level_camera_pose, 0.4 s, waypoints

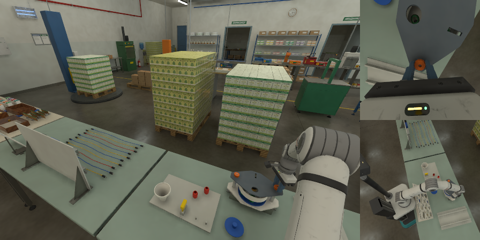R 502 676 524, 0 100 -1, 3 1 100, 28. Base. Camera 838, 0 48 88, 100 0 0
R625669381500600499503501600028 B500500500

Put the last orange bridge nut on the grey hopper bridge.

R625669381499600500577501564000
